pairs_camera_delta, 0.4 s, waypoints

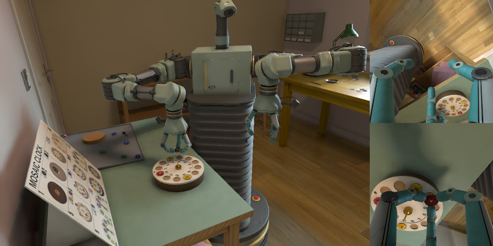R -29 112 1040, 6 92 40, 93 -19 31, 23, tips 0 -20 132, 17 9 132, -17 10 132. L 294 36 950, 6 92 39, 24 37 -90, 80, tips 0 48 147, 42 -24 147, -41 -24 146. Base. Camera 1368, -6 -92 -39

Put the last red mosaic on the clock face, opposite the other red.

R: position x=+69 y=+24 z=-46 rotation rx=-0.4 ry=-2.6 rz=-1.5 grip=-15 thumb thumb_x=+0 thumb_y=+2 thumb_z=-1 index index_x=-4 index_y=-2 index_z=-2 middle middle_x=+3 middle_y=-1 middle_z=-2 | L: position x=+1 y=+0 z=+0 grip=+1 thumb thumb_x=+0 thumb_y=+0 thumb_z=+0 index index_x=+0 index_y=+0 index_z=+0 middle middle_x=+0 middle_y=+1 middle_z=+0 | base forward=+0 left=+0 turn_left=+0.0
